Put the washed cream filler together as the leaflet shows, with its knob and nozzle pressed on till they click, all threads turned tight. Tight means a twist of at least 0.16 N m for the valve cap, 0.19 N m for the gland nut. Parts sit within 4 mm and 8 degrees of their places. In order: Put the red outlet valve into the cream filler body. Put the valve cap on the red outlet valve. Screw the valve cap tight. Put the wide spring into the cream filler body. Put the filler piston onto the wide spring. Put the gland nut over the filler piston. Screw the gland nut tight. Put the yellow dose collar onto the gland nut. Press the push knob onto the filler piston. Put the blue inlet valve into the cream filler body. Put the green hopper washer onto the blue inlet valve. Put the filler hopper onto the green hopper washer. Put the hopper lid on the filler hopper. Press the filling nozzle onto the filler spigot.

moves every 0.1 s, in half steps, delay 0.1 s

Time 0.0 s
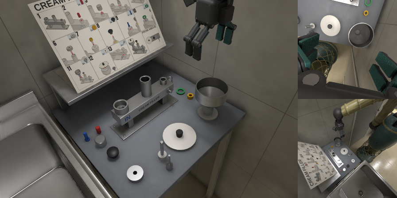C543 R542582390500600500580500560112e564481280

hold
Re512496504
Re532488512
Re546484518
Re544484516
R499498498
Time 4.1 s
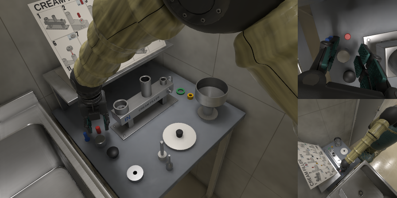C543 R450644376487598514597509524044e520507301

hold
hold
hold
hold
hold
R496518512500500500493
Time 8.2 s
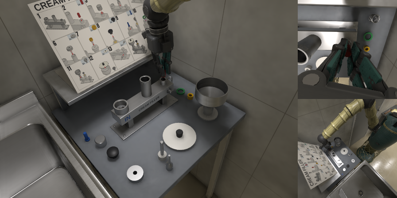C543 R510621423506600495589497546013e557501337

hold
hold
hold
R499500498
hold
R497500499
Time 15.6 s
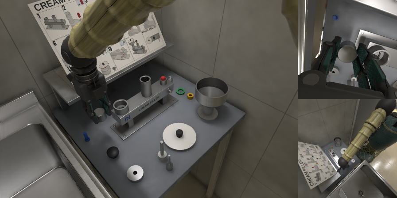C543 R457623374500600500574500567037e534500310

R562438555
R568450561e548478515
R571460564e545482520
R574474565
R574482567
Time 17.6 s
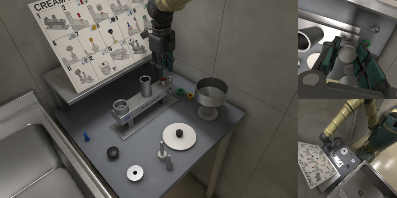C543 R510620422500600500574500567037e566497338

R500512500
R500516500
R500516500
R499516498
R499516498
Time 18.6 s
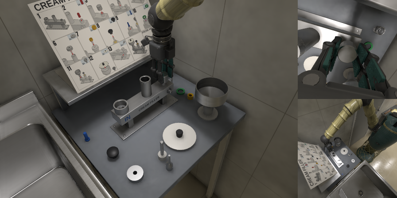C543 R510627422500600500574500567037e564500340

R499502498500546500506
R499502498500592500500
R499504498500612500500
R499504498499614498500
R499504498499614498500
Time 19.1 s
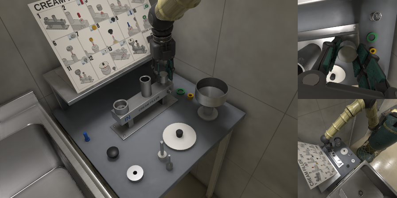C543 R510627422499600500598501520038e555500334

R499504498499614498500
R499506498499614498500
R499506498499600496511
R499506498499522496500
R499504498501436497500
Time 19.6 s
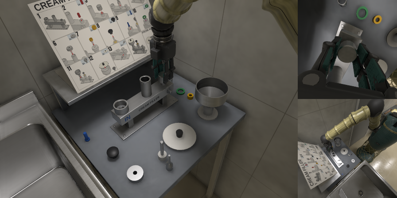C543 R510627422499600500569500428039e536506324

R503496501503396501500
R502496499501388502500
R497498499500388500500
R498500501500388500500
R501498502500388500500
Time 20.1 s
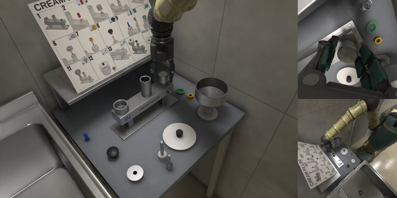C543 R510628422500600500600500502049e551501332

R502496499500388500500
R499498498500388500500
R500498500501388502500
R501498502501388502500
R502498499500402500485
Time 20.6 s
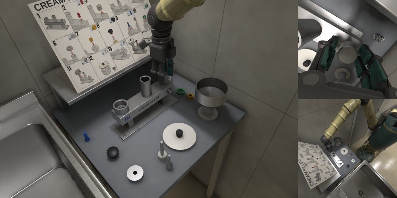C543 R510628422500600500548500588049e571501345

R499500498500480500500
R497500497500566500500
R497502499500608500500
R497502499500614500500
R500502500499616498495
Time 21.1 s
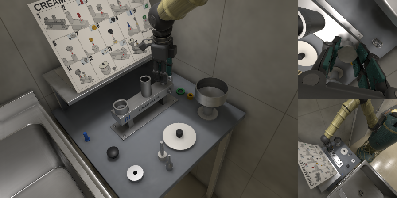C543 R510628422500600500550500587038e571501345

R500502500499616498500
R499502498499614498500
R499504498499614498500
R499504498499614498500
R499504498499614498500
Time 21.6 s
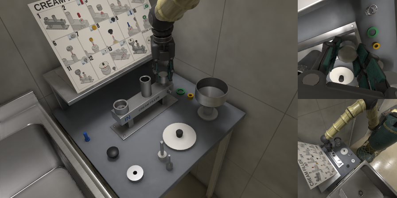C543 R510627422499600500600501500038e551501332

R499504498499614496500
R499504498499600496511
R499504498501522497500
R499504498501438497500e527490516
R503498501500396500500
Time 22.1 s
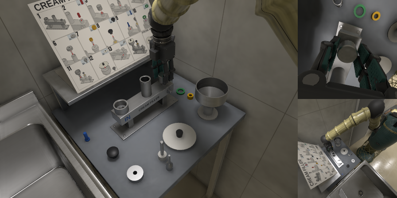C543 R509628422500600500571501430049e536505324

R501498502500386500500
R500498500500386500500
R499496498500388500500
R500496500500388500500
R500498500501388502500
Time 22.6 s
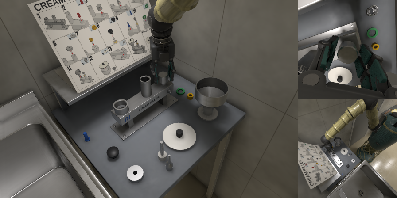C543 R510628422500600500597500523049e554501335

R500500500501388502500
R500498500500388500500
R500498500500388500500
R500498500500404500485
R500500500500482500500
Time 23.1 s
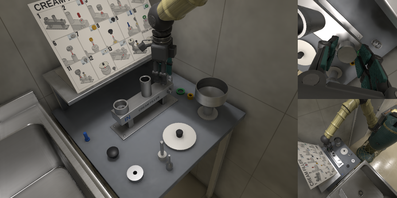C543 R510628422500600500528500596049e575502347

R499500498500564500500
R497500499500606500500
R497500499500614500500
R500502500499616498495
R499502498499614498500
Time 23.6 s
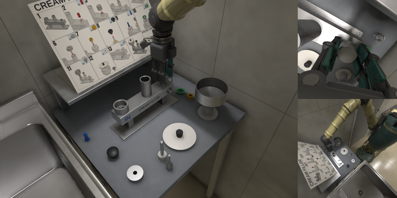C543 R510628422499600500567501574038e567500342

R499502498501614497500
R499502498501614497500
R499502498499612498500
R499504498499612496500
R499504498499614496500
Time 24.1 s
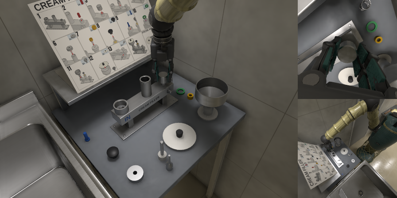C543 R510628422499600500598501478038e547502330

R499504498499606496500
R499504498499566498500
R499504498500524500500
R499504498500504500500
hold
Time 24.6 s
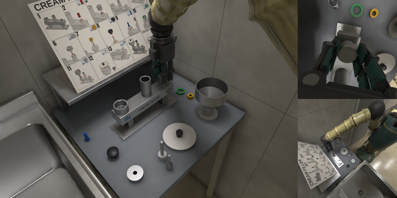C543 R510628422500600500559500419038e533507322

R500500500500500500500
hold
hold
hold
R497502499500452500511
R497502499500406500500
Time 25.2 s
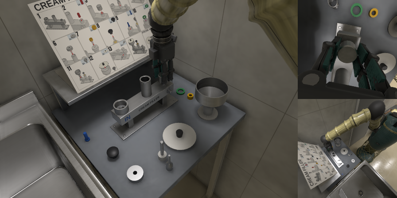C543 R510628422500600500562500421039e533507322

R502500499501388502500
R502498499501386502500
R499496498500386500500
R498498501500388500500
R498498501501388502500
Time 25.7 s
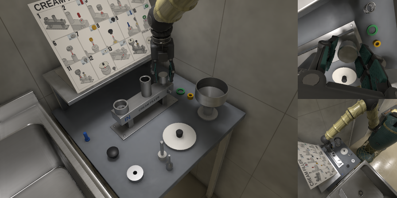C543 R510628421500600500599500513049e551501332

R500498500501388502500
R502498499500388500500
R500498500500388500500
R500498500500388500500
R500498500500404500485
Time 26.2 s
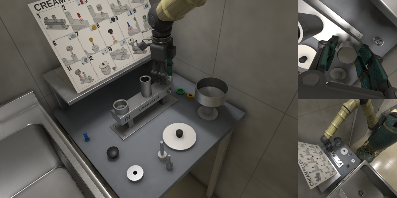C543 R510628422500600500538500593049e571501345

R499500498500480500500
R499500498500564500500
R497500499500606500500
R497500499500614500500
R497500499502616499500
